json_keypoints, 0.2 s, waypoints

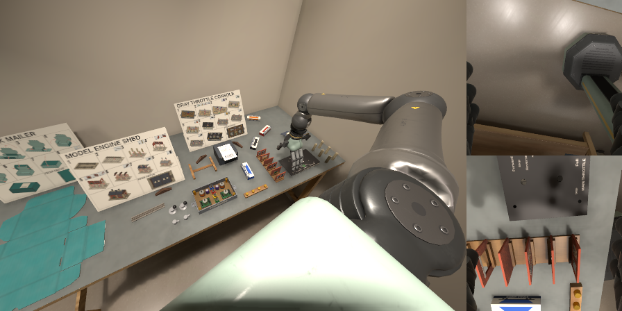R 400 -591 113, -1 -1 -100, -99 14 1, 126, tips 0 -75 145, 23 74 146, 0 74 147, -23 75 147. L 317 482 384, 0 0 -100, 0 -100 0, 126, tips 0 76 145, 23 -74 147, 0 -74 147, -23 -74 147. Base. Head -34 49. Camera 117 -45 742, 54 -37 -75, -57 -82 0
{"right": {"points": [400.7, -589.7, 232.8, 472.1, -601.1, 112.3, 327.5, -580.3, 113.2], "thumb": [0.0, -75.3, 144.8], "index": [23.0, 73.7, 146.5], "middle": [0.0, 73.8, 146.6], "ring": [-23.0, 74.6, 146.7]}, "left": {"points": [317.4, 482.4, 504.1, 317.1, 409.2, 384.2, 317.2, 555.3, 384.0], "thumb": [0.0, 75.7, 144.9], "index": [23.0, -74.1, 146.5], "middle": [0.0, -74.1, 146.5], "ring": [-23.0, -74.1, 146.5]}, "base": [0.0, 0.0, 0.000], "head": [-0.602, 0.851]}

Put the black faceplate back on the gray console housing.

{"right": {"points": [391.1, -642.4, 232.6, 461.8, -654.7, 111.8, 317.3, -633.8, 113.4], "thumb": [0.0, -75.7, 144.7], "index": [23.0, 74.5, 147.1], "middle": [0.0, 73.2, 147.1], "ring": [-23.0, 74.5, 146.9]}, "left": {"points": [317.6, 482.6, 504.1, 317.4, 409.4, 384.2, 317.4, 555.5, 384.0]}}
